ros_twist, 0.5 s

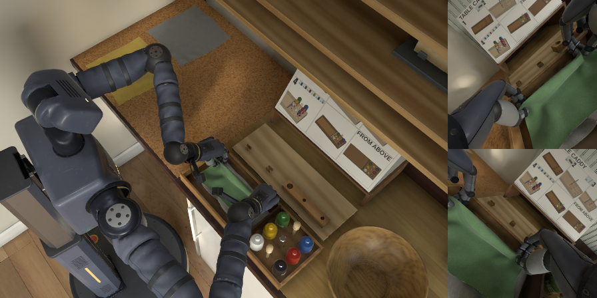R 471 -291 43, 16 5 -99, 94 30 17, 0, tips 17 44 123, 24 58 126, 6 54 124, -10 41 60, -21 41 53. L 434 -99 41, 17 0 -99, -98 2 -17, 0, tips 17 -42 122, 24 -57 125, 7 -55 124, -10 -43 56, -22 -42 51. Base. Camera 67 -691 1332, 27 42 -87, 84 -55 0

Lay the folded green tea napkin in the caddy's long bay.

right_twist: {linear: {x: -0.001, y: 0.001, z: 0.002}, angular: {x: 0.00, y: 0.00, z: 0.00}}
right_gripper: {position: 0.013}
right_thumb: {thumb_x: -0.003, thumb_y: -0.015, thumb_z: 0.003}
right_index: {index_x: 0.001, index_y: 0.010, index_z: 0.001}
right_middle: {middle_x: 0.001, middle_y: 0.010, middle_z: 0.002}
right_ring: {ring_x: 0.001, ring_y: -0.002, ring_z: 0.007}
right_little: {little_x: -0.001, little_y: -0.001, little_z: 0.005}
left_twist: {linear: {x: 0.002, y: 0.000, z: 0.002}, angular: {x: 0.00, y: 0.00, z: 0.00}}
left_gripper: {position: 0.015}
left_thumb: {thumb_x: -0.004, thumb_y: 0.041, thumb_z: 0.011}
left_index: {index_x: 0.003, index_y: -0.023, index_z: 0.006}
left_middle: {middle_x: 0.000, middle_y: -0.024, middle_z: 0.008}
left_ring: {ring_x: 0.001, ring_y: 0.004, ring_z: 0.013}
left_little: {little_x: 0.001, little_y: 0.003, little_z: 0.012}
cmd_vel: {linear: {x: 0.000, y: 0.000}, angular: {z: 0.000}}
